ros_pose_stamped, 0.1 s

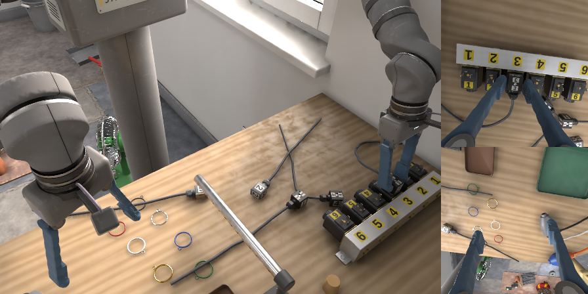R 539 -331 176, 0 0 -100, 24 -97 0, 124. L 727 239 79, 20 -3 -98, -11 -99 1, 34. Camera 884 -364 665, -56 45 -70, 63 78 0
right_pose: {position: {x: 0.5395, y: -0.3309, z: 0.1759}, orientation: {x: -0.993, y: -0.122, z: 0.000, w: 0.000}}
right_gripper: {position: 0.1240}
left_pose: {position: {x: 0.7269, y: 0.2385, z: 0.0793}, orientation: {x: 0.993, y: -0.054, z: 0.103, w: 0.009}}
left_gripper: {position: 0.0339}

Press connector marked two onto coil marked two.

right_pose: {position: {x: 0.5394, y: -0.3309, z: 0.1759}, orientation: {x: -0.993, y: -0.122, z: 0.000, w: 0.000}}
left_pose: {position: {x: 0.7263, y: 0.2378, z: 0.1073}, orientation: {x: 0.993, y: -0.059, z: 0.103, w: 0.009}}
